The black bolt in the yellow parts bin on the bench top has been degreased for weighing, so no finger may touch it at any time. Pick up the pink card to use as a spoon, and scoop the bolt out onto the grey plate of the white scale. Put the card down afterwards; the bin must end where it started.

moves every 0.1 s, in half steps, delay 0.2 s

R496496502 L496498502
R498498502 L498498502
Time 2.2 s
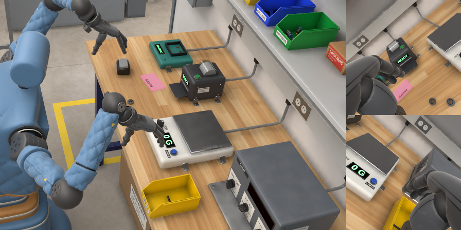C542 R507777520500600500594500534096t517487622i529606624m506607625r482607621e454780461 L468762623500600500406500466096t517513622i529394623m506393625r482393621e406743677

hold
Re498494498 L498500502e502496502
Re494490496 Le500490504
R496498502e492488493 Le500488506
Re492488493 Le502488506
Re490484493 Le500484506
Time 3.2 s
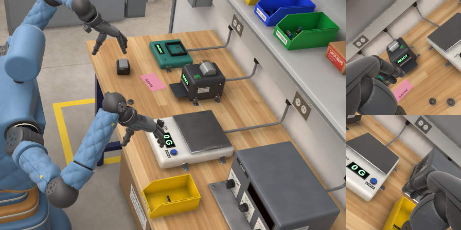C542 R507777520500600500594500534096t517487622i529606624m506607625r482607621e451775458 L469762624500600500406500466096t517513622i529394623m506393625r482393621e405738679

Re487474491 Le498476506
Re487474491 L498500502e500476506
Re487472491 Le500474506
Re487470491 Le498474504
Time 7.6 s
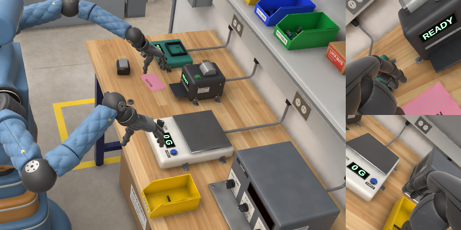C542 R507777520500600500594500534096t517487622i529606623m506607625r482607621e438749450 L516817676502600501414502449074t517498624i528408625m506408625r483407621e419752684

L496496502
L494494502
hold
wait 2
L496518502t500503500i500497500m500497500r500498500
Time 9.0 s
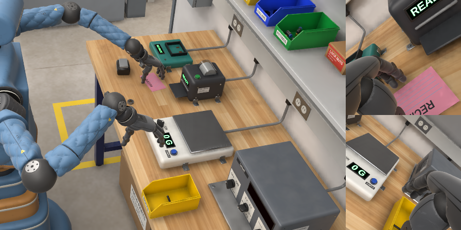C542 R507777520500600500594500534096t517487622i529606623m506607625r482607621e438749450 L515833677501600501414501449080t517501624i528405625m506405625r483405621e420760683

Lt500499500
Lt500498500i500501500m500501500
Lt500493501i500504500m500503500
Lt501487501i500507501m500505500r500505500
Lt501485501i500507501m500505500r501506500
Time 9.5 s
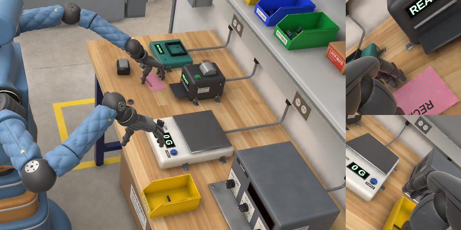C542 R507777520500600500594500534096t517487622i529606623m506607625r482607621e438749450 L515833677501600501414501449081t516502624i528405625m506405624r483405621e420760683

Lt501485501i500505500m500505500
Lt501486500i500504500r500504500
Lt501492500i500501499r500503500
Lt501496500i500499500r500503500
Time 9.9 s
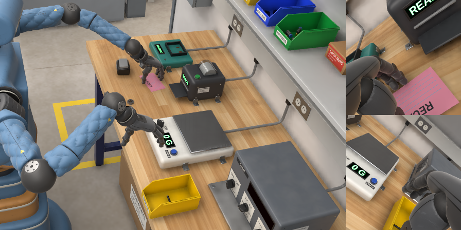C542 R507777519500600500594500534096t517487622i529606623m506607625r482607621e439749450 L515833677501600500414501449068t516496624i527413626m506411624r484411621e420760683

Lt501495500i500501500m500502500r500504500
Lt501495500m500503500
L496506504502500500500t501495500
L496506504500500502500r500501500
Lt501494500i500502500r500501500
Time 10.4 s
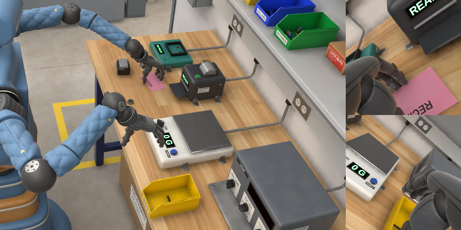C542 R507777520500600500594500534096t517487622i529606623m506607625r482607621e439749450 L515833677501600500414501449065t516494624i527413625m506412624r484416621e420760683

Lt501493500i500503500m500503500r500502500
Lt501492499i500504499m500503500r500502500
Lt500491499i500505499m500504500r500503500
Lt500490499i500506499m500505500r500503500
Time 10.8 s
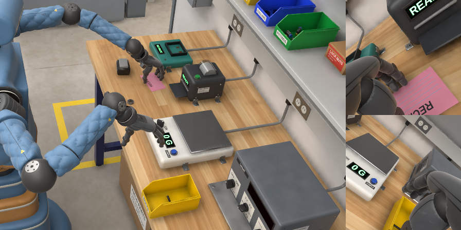C542 R507777520500600500594500534096t517487622i529606623m506607625r482607621e439749450 L516833677501600500414501449060t517491624i527415625m506414624r484417621e420761683

Lt500491500i500505500
Lt501490500m500506500
Lt501489499i500506500
hold
